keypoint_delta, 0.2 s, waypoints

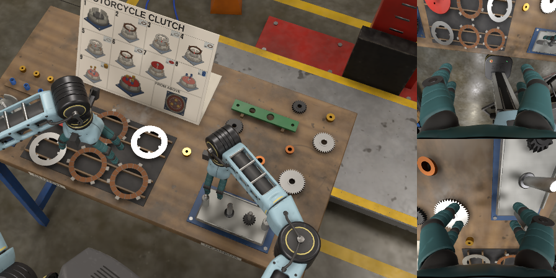R 51 1404 577, 0 100 0, -37 0 -93, 89, tips 19 -53 131, 19 53 131, -19 52 131, -19 -52 131. L -262 1159 553, 0 100 0, 96 0 -28, 112, tips 19 66 131, 19 -66 131, -19 -66 131, -19 66 131. Base. Camera 1466, 1 90 44, 100 -1 0

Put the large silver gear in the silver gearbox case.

R500499498502501505498501497t500500500i500501500m500500499r500500499 L500499498 B508501500
